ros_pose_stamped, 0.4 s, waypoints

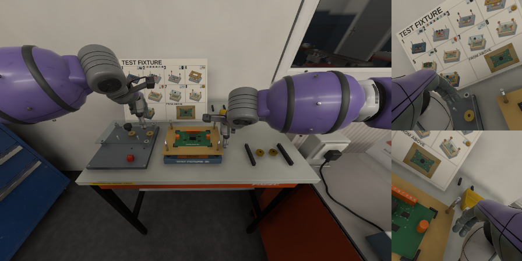R 563 -111 61, 0 -3 -100, 99 -13 0, 55, tips 15 11 124, 24 82 126, 7 82 126, -10 40 66. L 582 184 135, 1 -6 -100, -97 -25 0, 55, tips 14 -12 124, 23 -82 126, 6 -81 126, -10 -40 65. Base. Head 0 40. Camera 200 0 408, 76 0 -65, 0 -100 0
right_pose: {position: {x: 0.5630, y: -0.1107, z: 0.0613}, orientation: {x: 0.751, y: 0.660, z: -0.012, w: 0.010}}
right_gripper: {position: 0.0554}
right_thumb: {thumb_x: 0.0150, thumb_y: 0.0114, thumb_z: 0.1243}
right_index: {index_x: 0.0235, index_y: 0.0817, index_z: 0.1256}
right_middle: {middle_x: 0.0066, middle_y: 0.0819, middle_z: 0.1256}
right_ring: {ring_x: -0.0102, ring_y: 0.0402, ring_z: 0.0659}
left_pose: {position: {x: 0.5823, y: 0.1839, z: 0.1354}, orientation: {x: 0.791, y: -0.612, z: 0.023, w: 0.019}}
left_gripper: {position: 0.0549}
left_thumb: {thumb_x: 0.0144, thumb_y: -0.0116, thumb_z: 0.1245}
left_index: {index_x: 0.0234, index_y: -0.0815, index_z: 0.1257}
left_middle: {middle_x: 0.0065, middle_y: -0.0814, middle_z: 0.1258}
left_ring: {ring_x: -0.0098, ring_y: -0.0402, ring_z: 0.0649}
base: {forward: 0.0000, left: 0.0000, turn_left: 0.000}
head: {pan: 0.001, tilt: 0.704}

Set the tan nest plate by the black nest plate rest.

right_pose: {position: {x: 0.5629, y: -0.1105, z: 0.0611}, orientation: {x: 0.750, y: 0.661, z: -0.012, w: 0.010}}
right_gripper: {position: 0.0550}
right_thumb: {thumb_x: 0.0148, thumb_y: 0.0119, thumb_z: 0.1243}
right_index: {index_x: 0.0235, index_y: 0.0817, index_z: 0.1255}
right_middle: {middle_x: 0.0066, middle_y: 0.0820, middle_z: 0.1256}
right_ring: {ring_x: -0.0102, ring_y: 0.0402, ring_z: 0.0660}
left_pose: {position: {x: 0.5598, y: 0.1350, z: 0.0752}, orientation: {x: 0.763, y: -0.644, z: 0.033, w: 0.036}}
left_gripper: {position: 0.0558}
left_thumb: {thumb_x: 0.0145, thumb_y: -0.0115, thumb_z: 0.1245}
left_index: {index_x: 0.0233, index_y: -0.0821, index_z: 0.1257}
left_middle: {middle_x: 0.0066, middle_y: -0.0817, middle_z: 0.1258}
left_ring: {ring_x: -0.0098, ring_y: -0.0406, ring_z: 0.0654}
base: {forward: -0.0001, left: -0.0001, turn_left: 0.000}
